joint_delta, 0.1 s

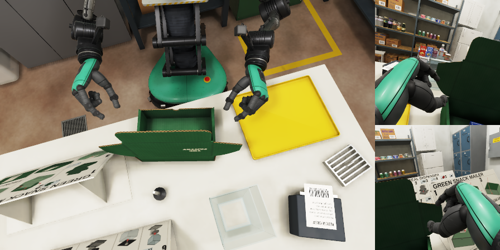R joints 45 28 -21 115 10 -61 75, 647 -143 1102, 67 51 -53, 74 -51 45, 23, tips 15 20 125, 15 73 126, 6 44 74, -10 40 66, -22 39 60. L joints 33 36 -13 112 27 -43 71, 643 186 1045, 60 -65 -48, -80 -46 -38, 21, tips 15 -22 124, 15 -72 125, 6 -43 74, -10 -40 66, -21 -40 59. Torso joints 218. Base. Camera 886 104 1635, -33 -7 -94, 1 100 -8

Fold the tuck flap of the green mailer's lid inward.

R528554480508576545408499t500500500i500500500m500500500r500500500l501500500 L508605450490639616391501t500500500i500500500m500500500r500501499l500500500 B500500500
